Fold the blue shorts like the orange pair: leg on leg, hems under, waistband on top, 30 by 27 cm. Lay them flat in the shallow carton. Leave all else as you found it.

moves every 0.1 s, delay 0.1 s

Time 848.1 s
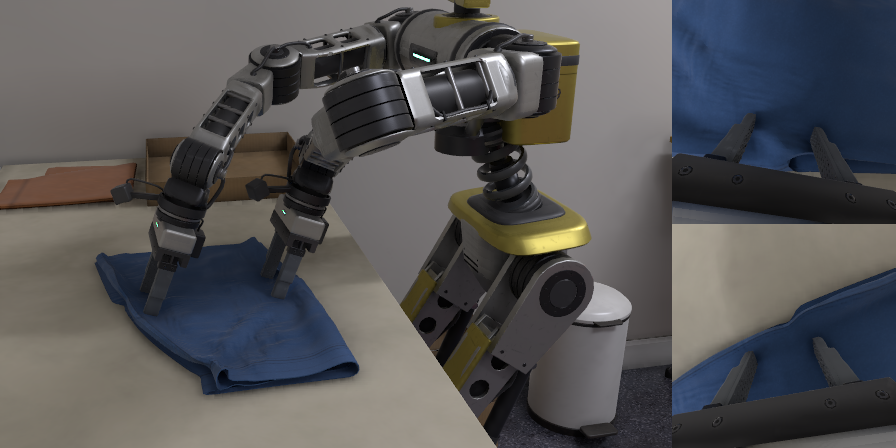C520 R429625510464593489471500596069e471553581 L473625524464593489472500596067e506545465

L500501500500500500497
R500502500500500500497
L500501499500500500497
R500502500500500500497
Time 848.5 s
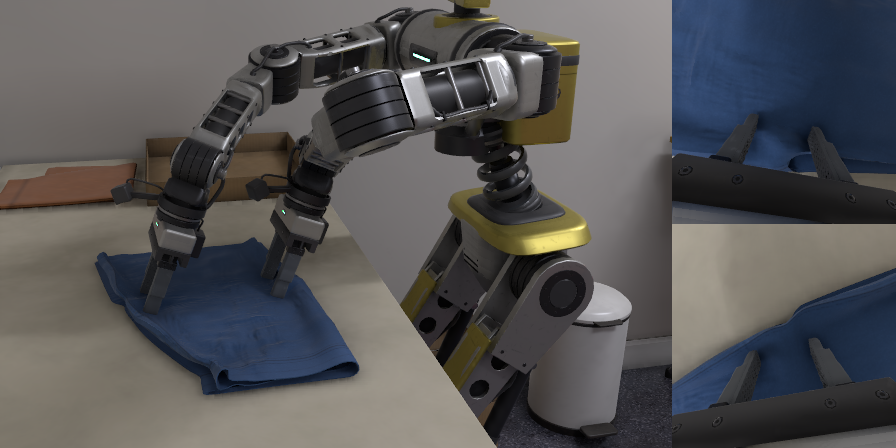C520 R429625510464593489471500596060e471553581 L473625524464593489472500596062e506545465

L500501500500500500497
R500502500500500499497
L500501500500500500497
R500502500500500500497
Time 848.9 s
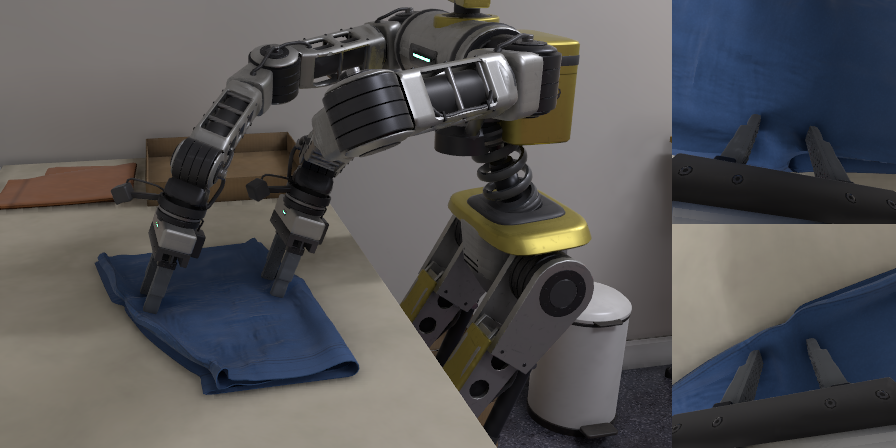C520 R429625510464593489471500596054e471553581 L473625524464593489472500596056e506545465

L500501500500500499497
R500502500500500500497
L499501500500500500497
R500502500500500499497
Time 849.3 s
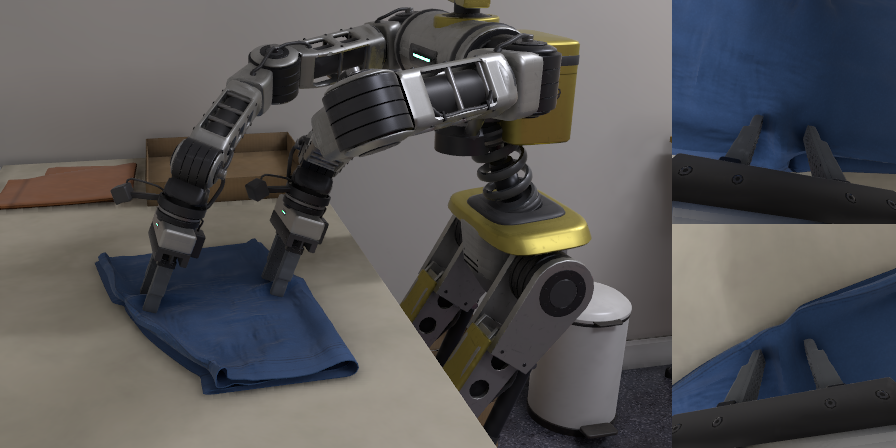C520 R429625510464592489471500596049e471553581 L473625524464593489472500596050e506545465

L500501500500500500497
R500502500500500500497
L500501500500500500497
R500502500500500500497
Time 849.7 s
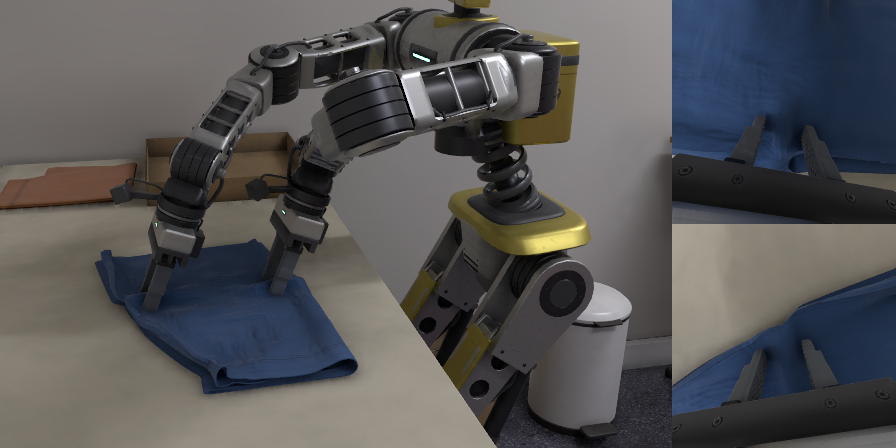C520 R429625510464593489471500596044e471553581 L473625524464593489472500596045e506545465

L500501500500500500497
R500502500500500500497
L500501500500500500497
R500502500500500499497
